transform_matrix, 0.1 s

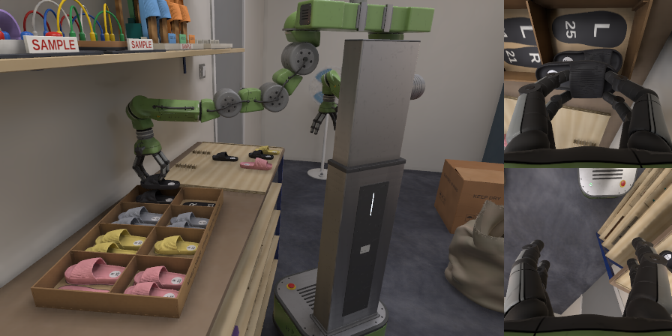R 360 -158 161, -1 0 -100, 0 100 0, 126, tips 18 -74 147, 18 74 147, -18 74 147, -18 -74 147. L 188 738 106, -5 -8 -100, 49 87 -10, 47, tips 18 32 146, 18 -31 146, -18 -33 147, -18 32 147. Base. Camera -995 859 575, 85 -38 -36, -40 -92 1
right matrix: -1.000 0.000 -0.006 0.360 0.000 1.000 0.003 -0.158 0.006 0.003 -1.000 0.161; gripper: 0.126; thumb: 0.018 -0.074 0.147; index: 0.018 0.074 0.147; middle: -0.018 0.074 0.147; ring: -0.018 -0.074 0.147
left matrix: -0.872 0.487 -0.053 0.188 0.489 0.868 -0.084 0.738 0.005 -0.100 -0.995 0.106; gripper: 0.047; thumb: 0.018 0.032 0.146; index: 0.018 -0.031 0.146; middle: -0.018 -0.033 0.147; ring: -0.018 0.032 0.147
base: 0.000 0.000 0.000

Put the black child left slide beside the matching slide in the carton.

right matrix: -1.000 0.000 -0.003 0.357 0.000 1.000 0.000 -0.158 0.003 0.000 -1.000 0.162
left matrix: -0.872 0.486 -0.051 0.185 0.489 0.868 -0.086 0.738 0.003 -0.100 -0.995 0.106; gripper: 0.043; thumb: 0.018 0.030 0.146; index: 0.018 -0.029 0.146; middle: -0.018 -0.029 0.146; ring: -0.018 0.028 0.146
base: -0.026 0.023 0.000
